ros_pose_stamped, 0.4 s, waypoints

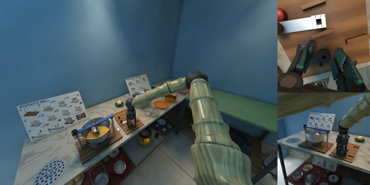R 711 -317 26, 0 0 -100, -46 -89 0, 48. Camera 129 -48 675, 77 -46 -45, -51 -86 0
pose: {position: {x: 0.7110, y: -0.3172, z: 0.0263}, orientation: {x: 0.972, y: -0.236, z: -0.002, w: 0.000}}
gripper: {position: 0.0485}

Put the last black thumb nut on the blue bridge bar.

pose: {position: {x: 0.7110, y: -0.3176, z: 0.0263}, orientation: {x: 0.972, y: -0.235, z: -0.001, w: 0.000}}
gripper: {position: 0.0084}
